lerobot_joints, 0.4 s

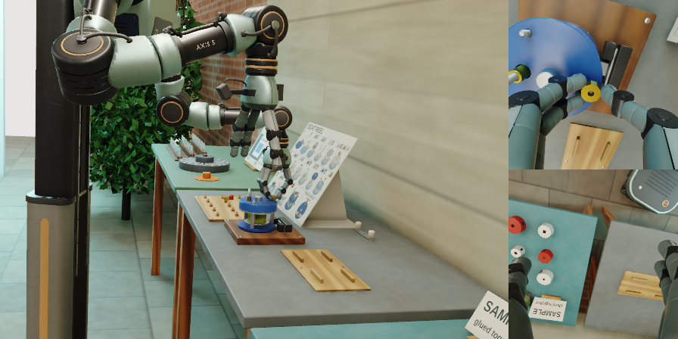R joints 0 54 125 59 -108 -91, 384 -371 349, 3 0 -100, -50 87 -1, 126, tips 0 -75 146, 12 74 147, -12 74 147. L joints 2 13 92 13 -94 -153, 430 316 128, 0 0 -100, 89 45 0, 15, tips 0 16 145, 12 -15 146, -12 -16 146. Torso joints 930. Base. Camera 407 -1477 519, -2 98 -18, 100 4 7
{"right_j1.pos": 0.0, "right_j2.pos": 54.3, "right_j3.pos": 125.1, "right_j4.pos": 58.8, "right_j5.pos": -108.2, "right_j6.pos": -90.6, "right_grip.pos": 100, "right_thumb_x.pos": 0.0, "right_thumb_y.pos": -74.9, "right_thumb_z.pos": 145.6, "right_index_x.pos": 11.5, "right_index_y.pos": 73.7, "right_index_z.pos": 146.7, "right_middle_x.pos": -11.5, "right_middle_y.pos": 73.7, "right_middle_z.pos": 146.7, "left_j1.pos": 2.3, "left_j2.pos": 13.5, "left_j3.pos": 91.9, "left_j4.pos": 13.5, "left_j5.pos": -94.3, "left_j6.pos": -152.9, "left_grip.pos": 12, "left_thumb_x.pos": 0.0, "left_thumb_y.pos": 16.1, "left_thumb_z.pos": 145.2, "left_index_x.pos": 11.5, "left_index_y.pos": -15.1, "left_index_z.pos": 146.1, "left_middle_x.pos": -11.5, "left_middle_y.pos": -16.0, "left_middle_z.pos": 146.4, "t1.pos": 930.0, "forward.pos": 0.0, "left.pos": 0.0, "turn_left.pos": 0.0}

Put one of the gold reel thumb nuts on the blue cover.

{"right_j1.pos": 0.1, "right_j2.pos": 54.2, "right_j3.pos": 125.1, "right_j4.pos": 58.8, "right_j5.pos": -108.3, "right_j6.pos": -90.6, "right_grip.pos": 100, "right_thumb_x.pos": 0.0, "right_thumb_y.pos": -74.9, "right_thumb_z.pos": 145.6, "right_index_x.pos": 11.5, "right_index_y.pos": 73.6, "right_index_z.pos": 146.8, "right_middle_x.pos": -11.5, "right_middle_y.pos": 73.6, "right_middle_z.pos": 146.8, "left_j1.pos": 2.0, "left_j2.pos": 13.9, "left_j3.pos": 92.3, "left_j4.pos": 14.0, "left_j5.pos": -94.2, "left_j6.pos": -98.6, "left_grip.pos": 14, "left_thumb_x.pos": 0.0, "left_thumb_y.pos": 17.9, "left_thumb_z.pos": 145.1, "left_index_x.pos": 11.5, "left_index_y.pos": -17.5, "left_index_z.pos": 146.1, "left_middle_x.pos": -11.5, "left_middle_y.pos": -18.0, "left_middle_z.pos": 146.2, "t1.pos": 930.0, "forward.pos": 0.0, "left.pos": 0.0, "turn_left.pos": 0.0}
